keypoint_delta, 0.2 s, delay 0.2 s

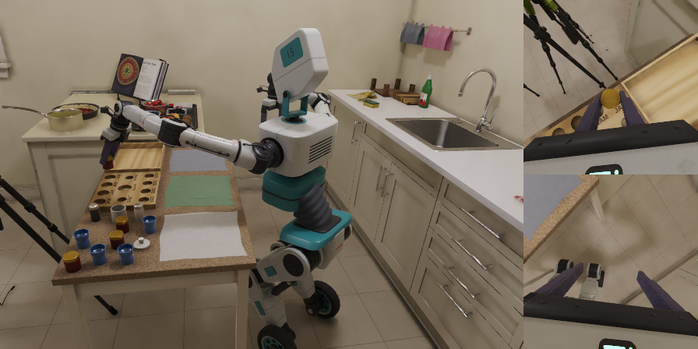R 80 604 1772, 0 100 0, 63 0 77, 128. L -620 632 1387, -43 89 11, 26 1 97, 42. Base. Camera 744, 2 44 90, 100 -4 0

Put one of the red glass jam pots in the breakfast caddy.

R500500500500500499500500499 L498534509498499496500499504 B500500500
